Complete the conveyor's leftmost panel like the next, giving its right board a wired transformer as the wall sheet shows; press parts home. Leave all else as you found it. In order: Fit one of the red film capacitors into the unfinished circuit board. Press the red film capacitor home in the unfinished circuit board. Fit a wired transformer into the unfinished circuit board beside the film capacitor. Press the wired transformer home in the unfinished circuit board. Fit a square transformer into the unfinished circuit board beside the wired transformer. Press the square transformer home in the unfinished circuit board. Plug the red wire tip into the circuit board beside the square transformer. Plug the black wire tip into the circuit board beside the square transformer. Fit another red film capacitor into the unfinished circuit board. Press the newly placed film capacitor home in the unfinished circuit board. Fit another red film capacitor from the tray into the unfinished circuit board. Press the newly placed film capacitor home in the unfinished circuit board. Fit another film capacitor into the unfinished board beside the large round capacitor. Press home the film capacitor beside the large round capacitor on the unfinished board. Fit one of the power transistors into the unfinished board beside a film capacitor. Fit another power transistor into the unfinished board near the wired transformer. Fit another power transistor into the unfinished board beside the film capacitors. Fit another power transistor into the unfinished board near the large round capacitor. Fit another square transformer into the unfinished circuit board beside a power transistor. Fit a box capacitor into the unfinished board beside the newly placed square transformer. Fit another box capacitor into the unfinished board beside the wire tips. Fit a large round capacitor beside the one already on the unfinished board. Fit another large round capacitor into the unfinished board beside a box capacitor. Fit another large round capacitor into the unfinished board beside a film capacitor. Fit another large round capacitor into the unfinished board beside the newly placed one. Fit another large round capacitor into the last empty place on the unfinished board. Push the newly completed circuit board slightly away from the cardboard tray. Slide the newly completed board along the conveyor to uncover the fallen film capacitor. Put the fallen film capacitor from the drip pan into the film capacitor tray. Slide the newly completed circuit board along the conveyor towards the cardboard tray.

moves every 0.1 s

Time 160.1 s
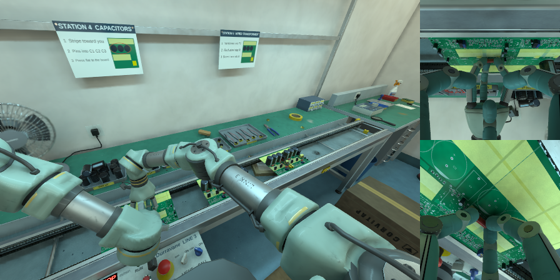C533 R443653342508598483573506568008t500476646i503501643m493505646e509574335 L452633320472579555441531425036t500526633i522487633m478487633e424540291 E473534

hold
Rt500507498
R505500498
R505498498
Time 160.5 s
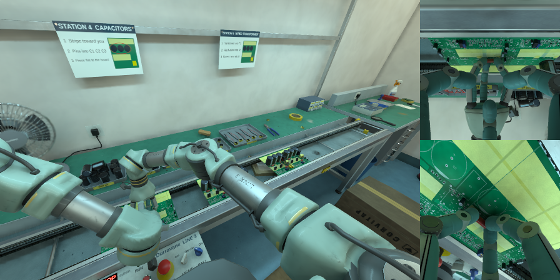C533 R443653342508598483573506568008t500476647i503501643m493505646e509573335 L452633320472579555441531425036t500526633i522487633m478487633e424540291 E473534

Rt500506498i498499499m504493497
R504500498t500505498i499500500m504494497
R504502498
R504503498
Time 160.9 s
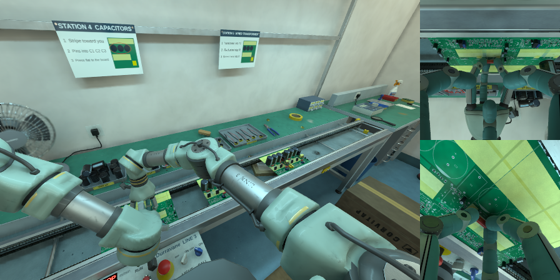C533 R443653342508598483573506568009t500476647i503501644m492505647e509573335 L452633320472579555441531425036t500526633i522487633m478487633e424540290 E473534

hold
R505503498
R505503498
hold
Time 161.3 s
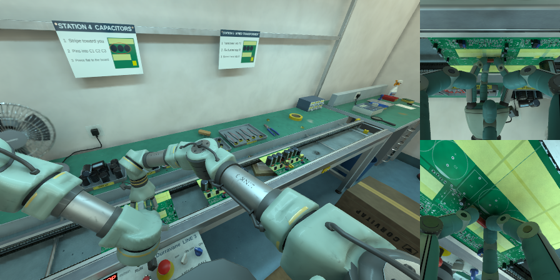C533 R443653342508598483573506568008t500476647i503501644m492505647e509573335 L452633320472579555441531425036t500526633i522487633m478487633e424540290 E473534

hold
R504500499
R504498499499501499500t500507497i497499498m505494497
Rt500506498i498499499
